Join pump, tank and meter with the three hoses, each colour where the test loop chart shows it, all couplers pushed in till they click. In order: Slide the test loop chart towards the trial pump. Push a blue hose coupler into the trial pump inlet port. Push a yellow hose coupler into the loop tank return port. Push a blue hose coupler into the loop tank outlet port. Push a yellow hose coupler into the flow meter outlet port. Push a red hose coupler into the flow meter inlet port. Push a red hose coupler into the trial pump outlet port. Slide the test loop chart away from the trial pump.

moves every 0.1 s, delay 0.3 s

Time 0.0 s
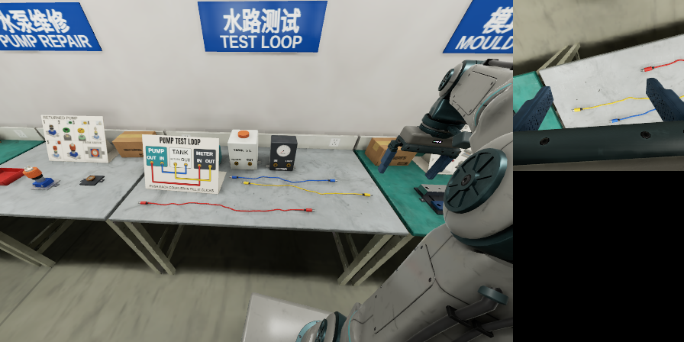C540 R604578345500600500402500520110e554522272 E512540

hold
R500498500
R500492500e500492500
R500485500e500484500
R500478500e500478500
R500473500e500478500
R500472500e500478500
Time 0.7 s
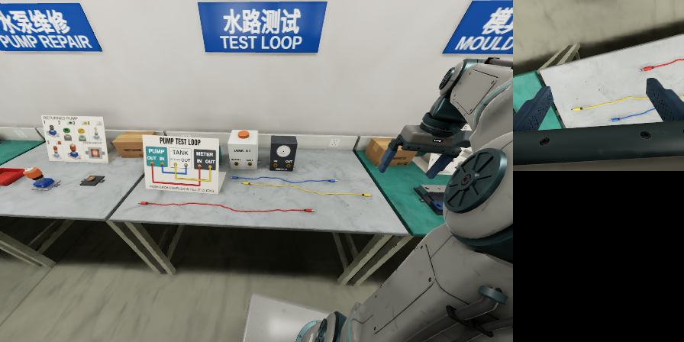C540 R604578345500600500402500520110e554522272 E512540

R500476500e500478500
R500479500e500478500
R500480500e500478500
R500479500e500478500
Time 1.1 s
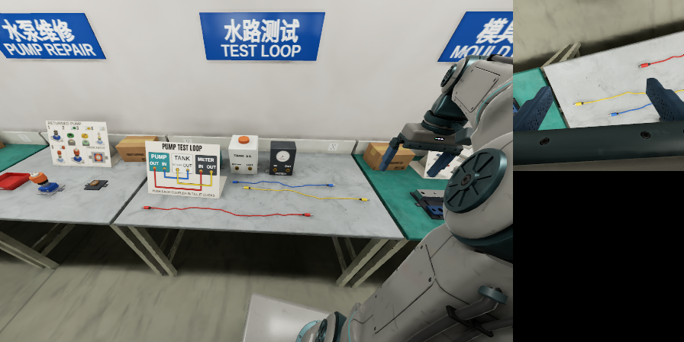C540 R604576345500600500402500520110e554522272 E512540

R500478500e500478500
R500477500e500478500
R500479500e500478500
R500483500e500478500
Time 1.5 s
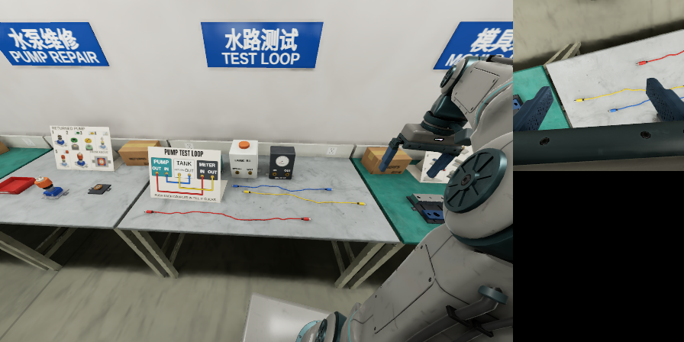C540 R604576345500600500402500520110e554522272 E512540

R500491500e500484500
hold
hold
hold
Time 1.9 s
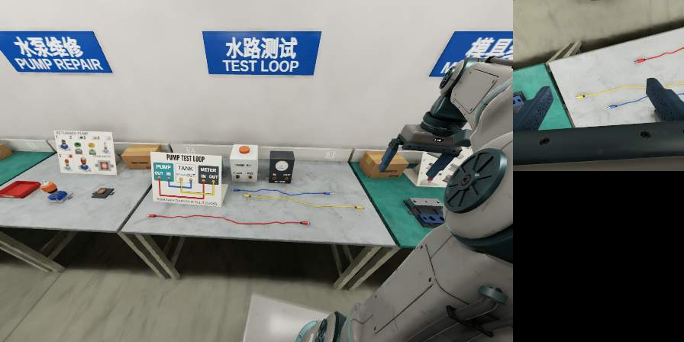C540 R604578345500600500402500520110e554522272 E512540

hold
hold
B500500504
B500500513
B501500527
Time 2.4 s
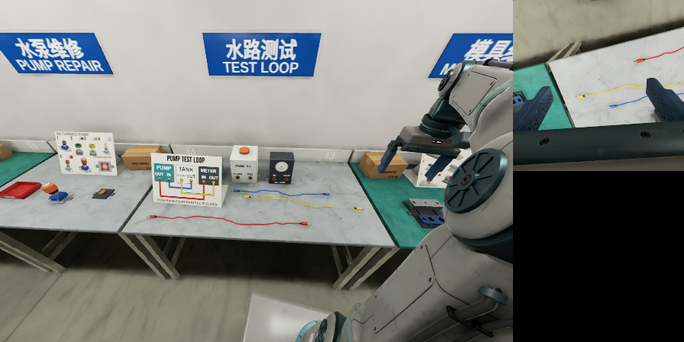C540 R604578345500600500402500520110e554522272 E512540

B501500541
B501500554
R499499501 B502500564
R499499500 B502500572
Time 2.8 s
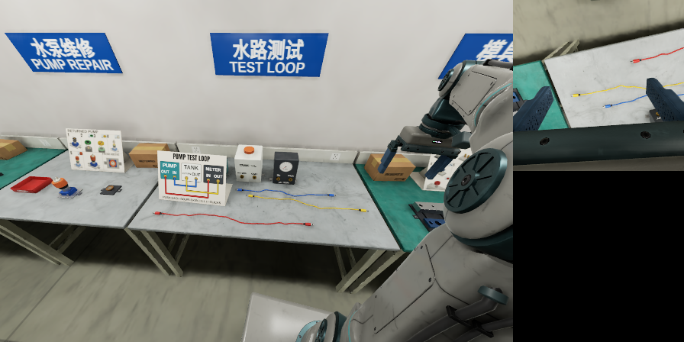C540 R604578345500600500402500520110e554522272 E512540

R499500501 B502500577
B502500580
B502500582
B502500580
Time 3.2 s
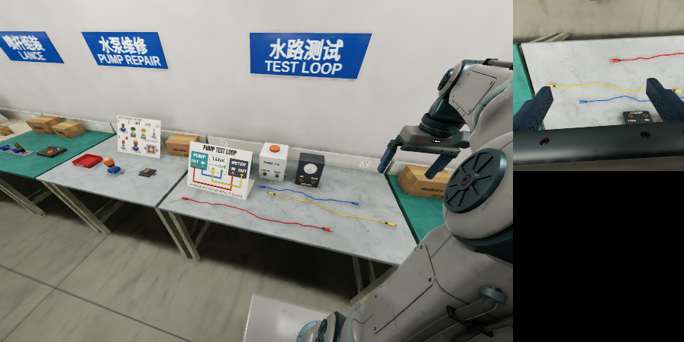C540 R603578345500600500402500520110e555522271 E512540

B502500577
B502500570
B502500562
B501500550
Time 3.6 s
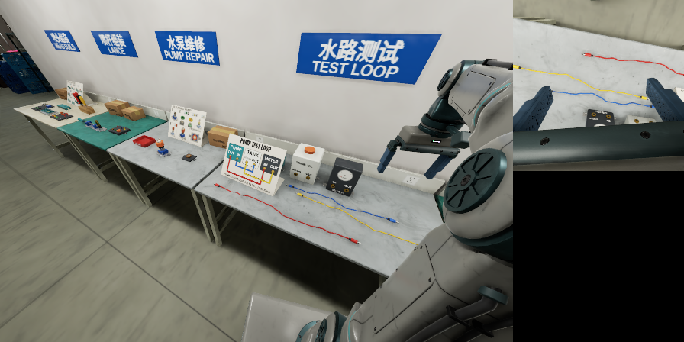C540 R603578345500600500402500520110e554522272 E512540

B501500538
R501500499 B501500525
hold
R502500500 B504500503
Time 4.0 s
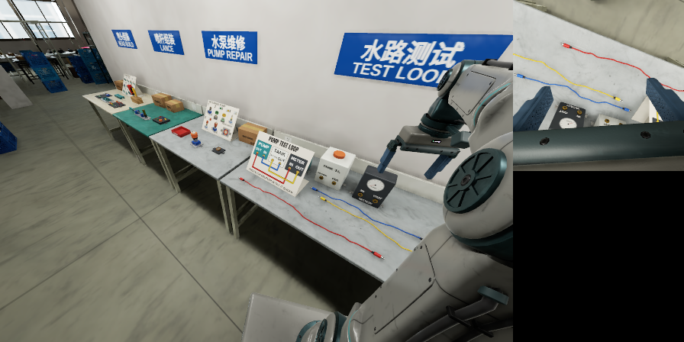C540 R603578345500600500402500520110e554522272 E512540

B513500501
B524500504
B535500507
B544500510
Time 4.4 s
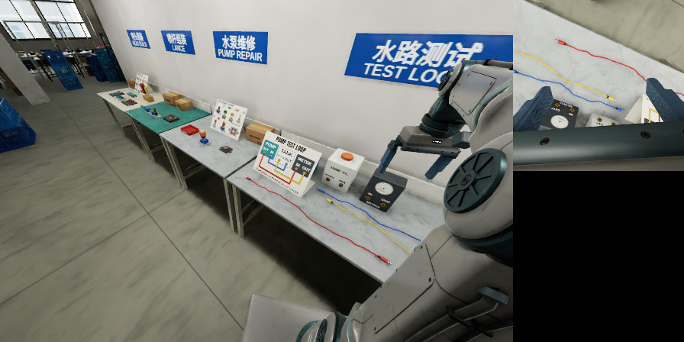C539 R604578345500600500402500520110e554522273 E512540

R500500500 B553501512
B560501514
B566501514
B569501513
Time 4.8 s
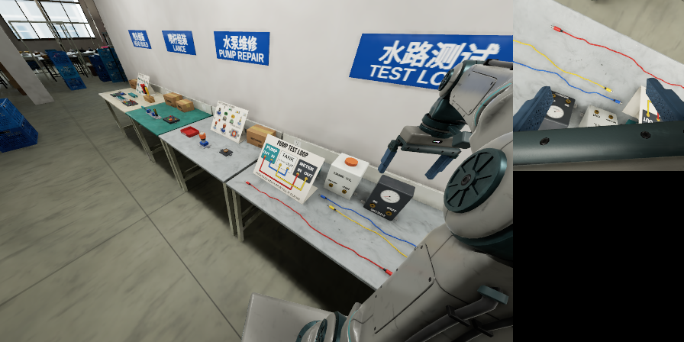C540 R604578345500600500402500520110e554522272 E512540

B572501514
B573501515
B572501514
B570501514
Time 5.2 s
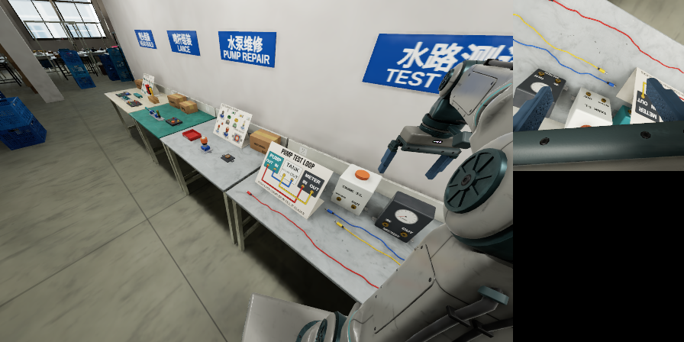C540 R604578345500600500402500520110e554522268 E512540

B566501513
B560501512
B552501511
B544501508
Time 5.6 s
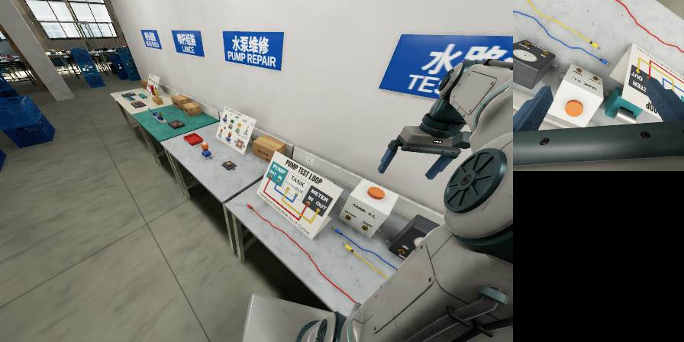C540 R604578345500600500402500520110e554522269 E512540

B535500506
B525500503
B514500502
hold
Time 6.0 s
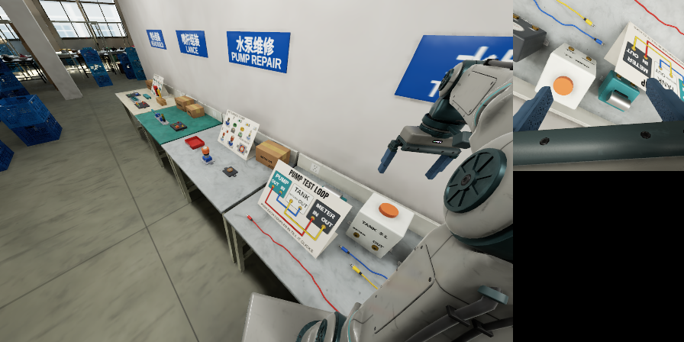C540 R604578345500600500402500520110e554522270 E512540

hold
hold
hold
hold
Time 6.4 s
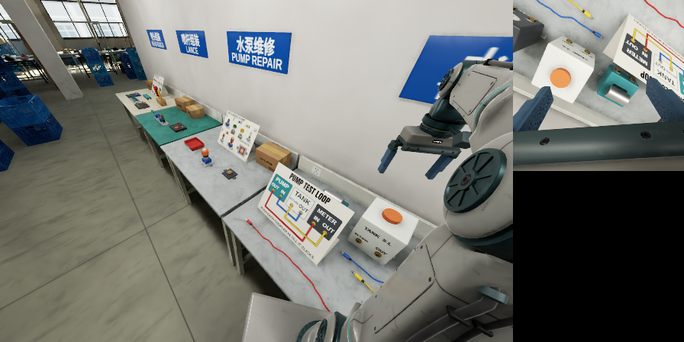C540 R604578345500600500402500520110e554522272 E512540

hold
E499500
E485503
E458508
E423514
E390520
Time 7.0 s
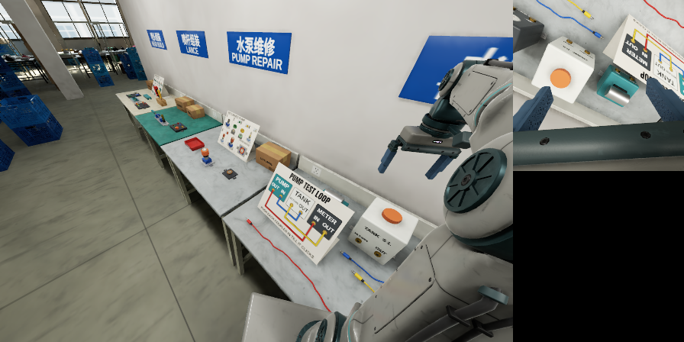C540 R604578345500600500402500520110e554522272 E512540

E367525
E359526
E367525
E389521
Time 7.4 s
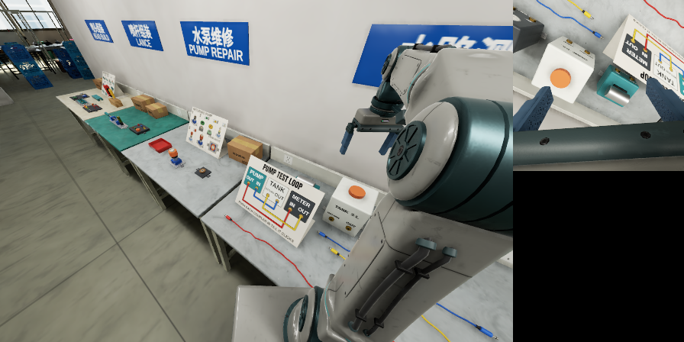C544 R554577376500600500402500482110e535521290 E490544

E424514
hold
hold
hold
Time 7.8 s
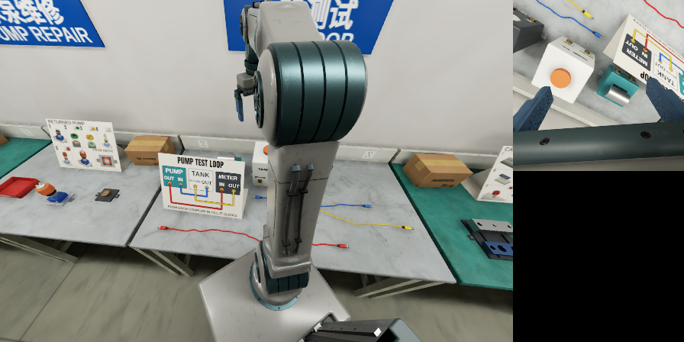C549 R485575386500600500420500440110e506520301 E464549

hold
hold
hold
R499501500500499500460
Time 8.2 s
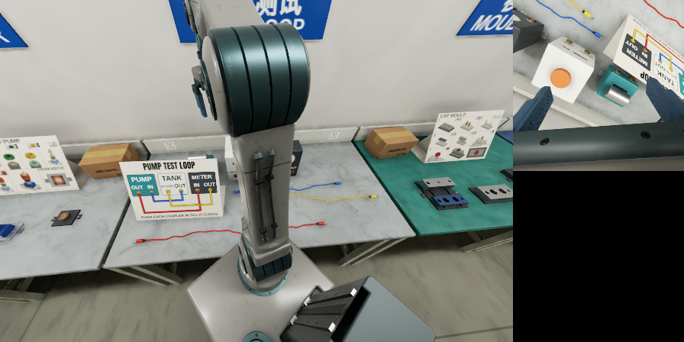C550 R470575384500600500426500432110e500519301 E458550

R491507500499497501460
R481514501497493503460
R470523502495489505474
R462528502494486506500
R458532502493484506500
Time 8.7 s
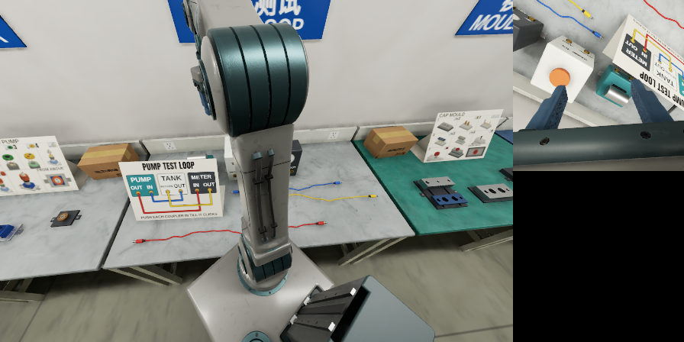C550 R466578384498600498430497429050e499520303 E458550

R456533502492484506500
R456533502491484505500
R456533501491483505500
R456533501491483505500
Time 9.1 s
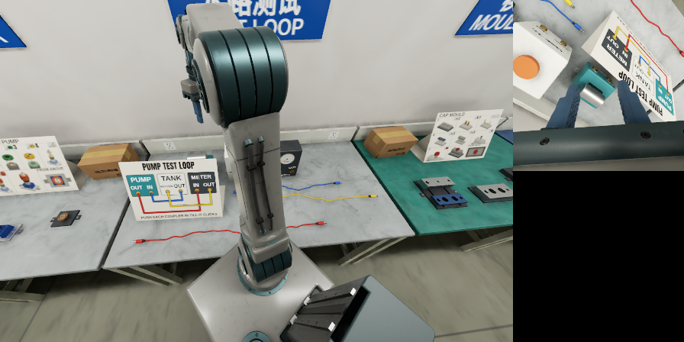C550 R450590385492599487447485417044e493523313 E458550

R457533501491484504500
R458533502491484503500
R458533501491484503500
R459533501491484503500
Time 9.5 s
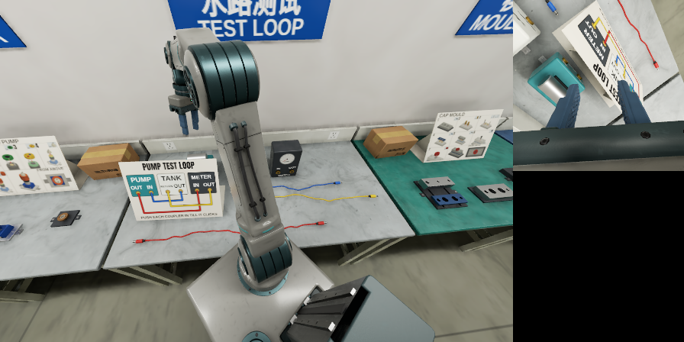C550 R434602385491596474466472410044e484531328 E458550

R461531501491484502500
R465528501491486501500
R470524501493488501500
R476519501495491501500
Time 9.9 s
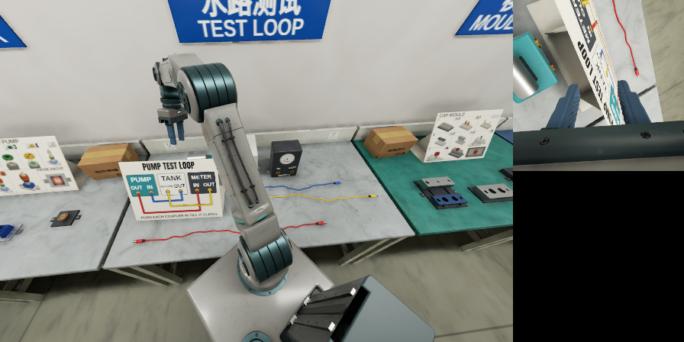C550 R415617385496591458491458410044e472545343 E458550

R483514500496493500500
R490508500
hold
hold
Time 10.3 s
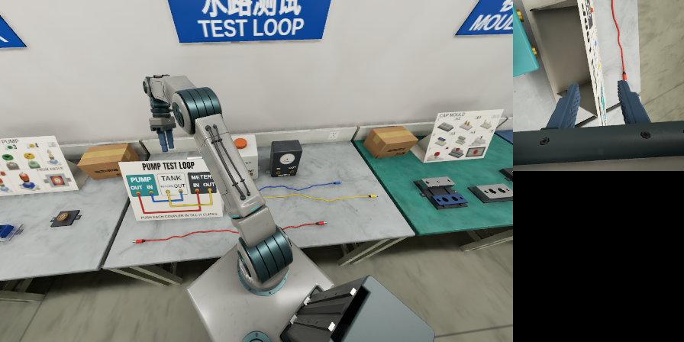C550 R406624386502587451503451413044e462559350 E458550

hold
R500511496
R500521491500499501500
R501526488
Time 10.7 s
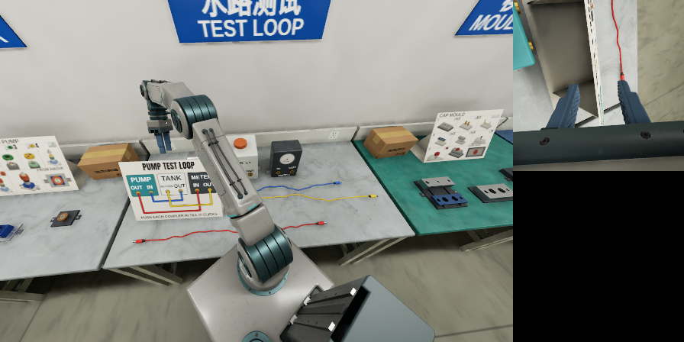C550 R404626386503586450504450414044e461561351 E458550

R501524487
R501520489
R500515491
R500509495
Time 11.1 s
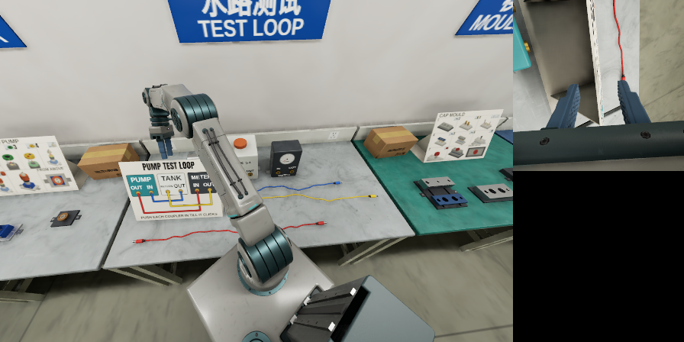C550 R404635381503586449506449414044e462559350 E458550

hold
hold
R500499500499500500460
R500500500499500500460
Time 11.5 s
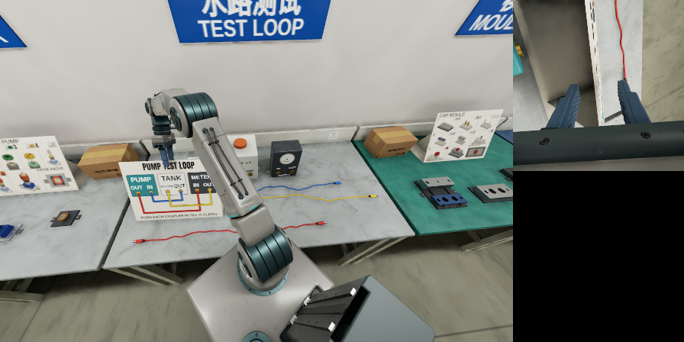C550 R404639379503586450506450414044e462559350 E458550

R500500500500500500460
R500500500501500500486
hold
hold
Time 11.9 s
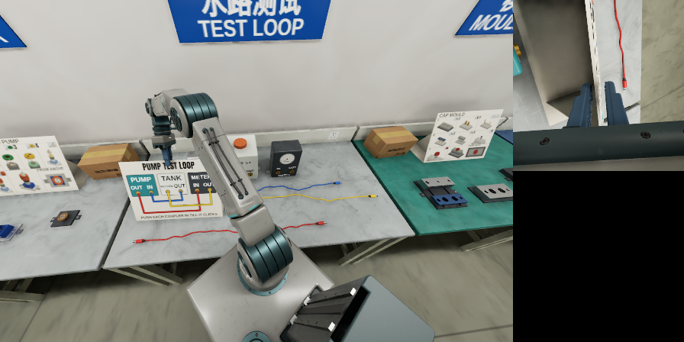C550 R404639379503586449506449414003e462559350 E458550

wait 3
R494497498499503500500
R488495496499507500500
R480495495499510500500
R476495496500512500500
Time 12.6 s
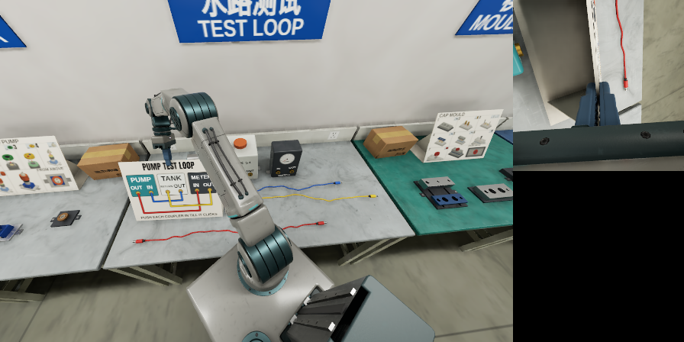C550 R404639379502586450504450414003e462559350 E458550

R474497500499514500500
R476498504499515500500
R479499508499515500500
R482499510500515500500
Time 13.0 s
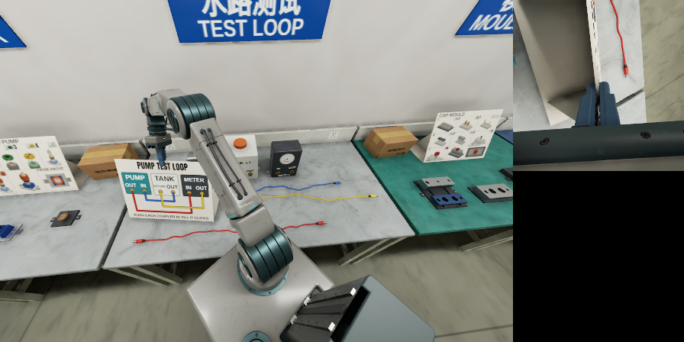C550 R395638377494586450490449414003e459560349 E458550

R486499510500515500500
R490499509500515500500
R495499508499515500500
R498499507499515500500
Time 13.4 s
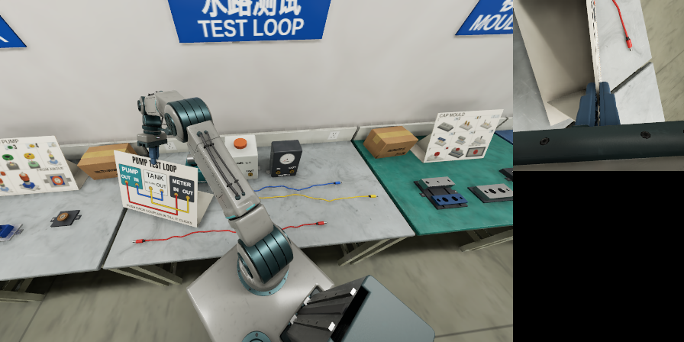C550 R387638380484586452473449418003e457562349 E458550

R500499506499515501500
R502498505500514500500
R503498504499514500500
R503499503499515500500
